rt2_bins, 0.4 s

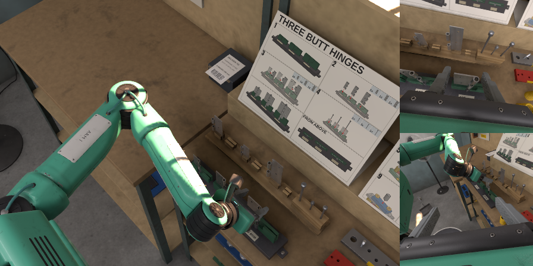R 374 -252 315, 22 90 -38, 96 -26 -5, 110. L 558 26 150, 76 4 -65, 4 -100 -1, 60. Base. Camera 174 -311 1227, 32 46 -83, 77 -64 -5

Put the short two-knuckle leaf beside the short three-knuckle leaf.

0 128 128 128 128 128 128 0 138 135 143 116 141 155 208 128 128 128
